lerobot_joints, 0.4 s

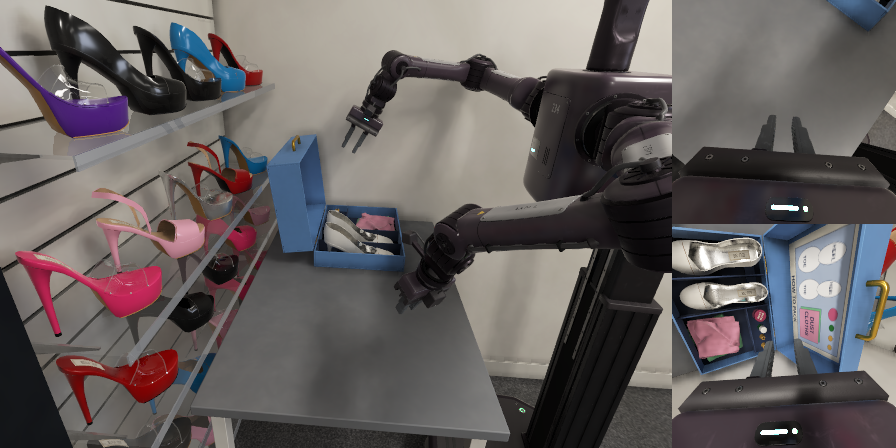R joints 113 63 -106 93 -70 -2 25, 604 -352 335, 46 2 -89, 88 9 46, 28. L joints 88 73 -122 127 -33 -17 79, 393 179 116, 30 -37 -88, -78 -63 0, 22. Torso joints 808. Base. Camera 436 890 629, 15 -90 -42, -98 -18 2
{"right_j1.pos": 112.9, "right_j2.pos": 62.8, "right_j3.pos": -105.5, "right_j4.pos": 93.3, "right_j5.pos": -69.9, "right_j6.pos": -2.3, "right_j7.pos": 24.8, "right_grip.pos": 26, "left_j1.pos": 87.8, "left_j2.pos": 72.6, "left_j3.pos": -121.5, "left_j4.pos": 126.6, "left_j5.pos": -32.7, "left_j6.pos": -16.7, "left_j7.pos": 78.9, "left_grip.pos": 20, "t1.pos": 808.2, "forward.pos": 0.0, "left.pos": 0.0, "turn_left.pos": 0.0}

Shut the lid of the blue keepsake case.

{"right_j1.pos": 112.6, "right_j2.pos": 52.3, "right_j3.pos": -104.9, "right_j4.pos": 79.6, "right_j5.pos": -62.6, "right_j6.pos": -1.0, "right_j7.pos": 22.5, "right_grip.pos": 26, "left_j1.pos": 87.8, "left_j2.pos": 72.6, "left_j3.pos": -121.5, "left_j4.pos": 126.6, "left_j5.pos": -32.7, "left_j6.pos": -16.7, "left_j7.pos": 78.8, "left_grip.pos": 20, "t1.pos": 808.4, "forward.pos": 0.0, "left.pos": 0.0, "turn_left.pos": 0.0}
